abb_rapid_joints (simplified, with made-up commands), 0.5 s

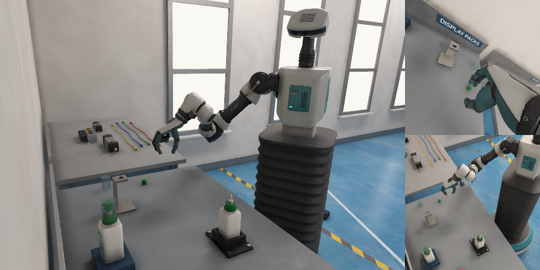R joints 10 42 123 11 -106 59, 420 -443 995, 3 -3 -100, 62 -78 4, 38, tips 15 20 124, 24 72 125, 6 73 125, -10 40 66, -22 39 59. Torso joints 360. Base. Camera 1320 180 1375, -86 -44 -28, -46 89 2
MoveAbsJ [10.4,41.6,122.6,10.6,-106.3,59.5], v10, fine, tool0;
g_MoveTo 37.7;
Set_thumb [15.0,20.2,124.1];
Set_index [23.6,72.4,124.9];
Set_middle [6.4,73.4,125.3];
Set_ring [-9.9,40.1,66.1];
Set_little [-21.6,38.8,59.4];
Set_torso [360.2];
Set_base [0.0,0.0,0.0];

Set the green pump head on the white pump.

MoveAbsJ [6.7,48.1,121.1,16.1,-100.6,63.8], v60, fine, tool0;
g_MoveTo 21.6;
Set_thumb [15.1,27.8,123.0];
Set_index [23.6,70.2,124.9];
Set_middle [6.4,68.5,124.1];
Set_ring [-9.9,40.1,65.0];
Set_little [-20.6,38.8,59.4];
